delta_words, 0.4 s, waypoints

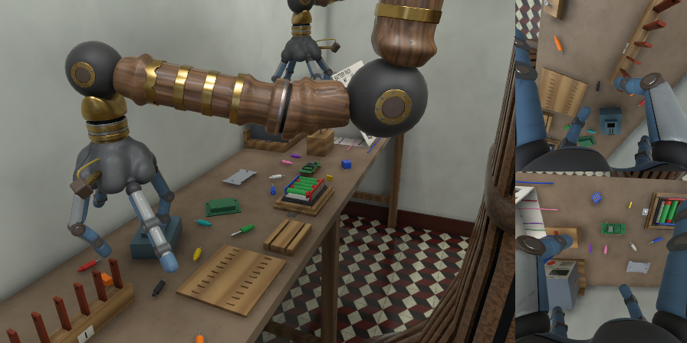R 130 268 1278, 0 100 -1, -95 0 -33, 131, tips 0 -80 179, 146 0 158, 0 71 179, -142 0 161. L -239 355 586, 0 100 1, -76 0 -65, 71, tips 0 45 179, 146 0 158, 0 -45 179, -144 0 160. Base. Camera 513, -2 39 92, 100 5 0

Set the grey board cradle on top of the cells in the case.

R left 34 down 17 near 17 cw 7 close 30t500515500i499500500m500481500r497500497 L open 1t500500500i500500500m500499500r497500497 B500500500
